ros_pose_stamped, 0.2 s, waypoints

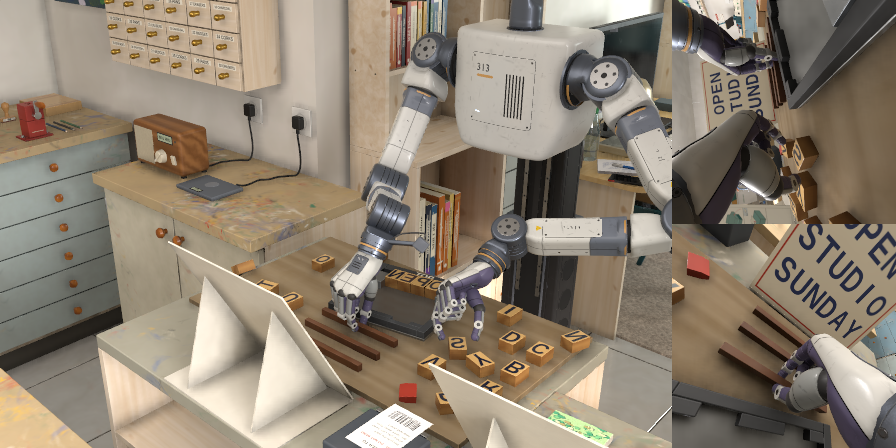R 606 9 32, 0 0 -100, 100 0 0, 0, tips 15 36 124, 16 58 125, 6 44 73, -10 40 64, -21 39 58. L 535 198 54, 58 48 -66, -65 76 -1, 29, tips 14 -16 124, 15 -78 125, 7 -43 70, -10 -41 61, -22 -41 55. Base. Camera 1596 930 825, -65 -65 -39, -70 72 -2
right_pose: {position: {x: 0.6060, y: 0.0089, z: 0.0323}, orientation: {x: 0.708, y: 0.706, z: -0.001, w: 0.000}}
right_gripper: {position: 0.0000}
right_thumb: {thumb_x: 0.0150, thumb_y: 0.0356, thumb_z: 0.1240}
right_index: {index_x: 0.0159, index_y: 0.0576, index_z: 0.1250}
right_middle: {middle_x: 0.0064, middle_y: 0.0436, middle_z: 0.0726}
right_ring: {ring_x: -0.0098, ring_y: 0.0402, ring_z: 0.0644}
right_little: {little_x: -0.0214, little_y: 0.0390, little_z: 0.0584}
left_pose: {position: {x: 0.5346, y: 0.1976, z: 0.0537}, orientation: {x: -0.317, y: 0.853, z: 0.138, w: 0.390}}
left_gripper: {position: 0.0295}
left_thumb: {thumb_x: 0.0142, thumb_y: -0.0160, thumb_z: 0.1243}
left_index: {index_x: 0.0146, index_y: -0.0778, index_z: 0.1255}
left_middle: {middle_x: 0.0066, middle_y: -0.0432, middle_z: 0.0697}
left_ring: {ring_x: -0.0100, ring_y: -0.0408, ring_z: 0.0615}
left_little: {little_x: -0.0222, little_y: -0.0406, little_z: 0.0548}
base: {forward: 0.0000, left: 0.0000, turn_left: 0.000}

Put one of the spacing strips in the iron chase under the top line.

right_pose: {position: {x: 0.6044, y: 0.0088, z: 0.0581}, orientation: {x: 0.708, y: 0.706, z: -0.001, w: 0.000}}
right_thumb: {thumb_x: 0.0170, thumb_y: 0.0520, thumb_z: 0.1179}
right_index: {index_x: 0.0191, index_y: 0.0424, index_z: 0.1191}
right_middle: {middle_x: 0.0063, middle_y: 0.0436, middle_z: 0.0698}
right_ring: {ring_x: -0.0098, ring_y: 0.0402, ring_z: 0.0615}
right_little: {little_x: -0.0203, little_y: 0.0395, little_z: 0.0556}
left_pose: {position: {x: 0.5349, y: 0.2092, z: 0.0662}, orientation: {x: -0.365, y: 0.854, z: 0.138, w: 0.344}}
left_gripper: {position: 0.0332}
left_thumb: {thumb_x: 0.0147, thumb_y: -0.0134, thumb_z: 0.1243}
left_index: {index_x: 0.0146, index_y: -0.0795, index_z: 0.1255}
left_middle: {middle_x: 0.0066, middle_y: -0.0437, middle_z: 0.0733}
left_ring: {ring_x: -0.0100, ring_y: -0.0409, ring_z: 0.0642}
left_little: {little_x: -0.0212, little_y: -0.0388, little_z: 0.0582}
base: {forward: 0.0000, left: -0.0001, turn_left: 0.000}
